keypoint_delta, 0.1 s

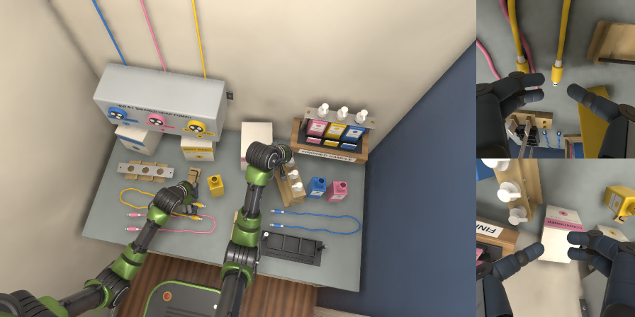R 117 1092 438, -7 97 23, -95 0 -30, 28, tips 0 -23 129, 12 22 131, -12 22 131. L -183 1327 344, 25 96 -9, 20 4 98, 27, tips 0 23 129, 12 -22 131, -12 -22 131. Base. Camera 2173, 0 93 38, 100 1 0

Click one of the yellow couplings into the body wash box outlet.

R500500500504500501496500499t500500500i500500500m500500500 L499508500503500504500499495t500500500i500500500m500500500 B500500500
